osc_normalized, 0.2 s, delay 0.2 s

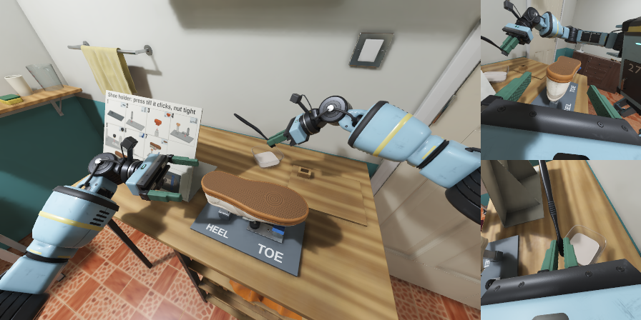R 704 -160 141, 38 66 -65, 87 -50 0, 12. L 532 105 153, -22 -98 -2, -98 22 -2, 110. Base. Camera 217 -7 465, 77 -7 -64, -8 -100 0

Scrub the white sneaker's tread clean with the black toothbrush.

[0.104, -0.033, -0.091, 0.006, -0.005, 0.001, 1.00, -0.001, -0.003, 0.001, -0.004, 0.000, 0.002, -1.00, 0.000, 0.000, 0.000]
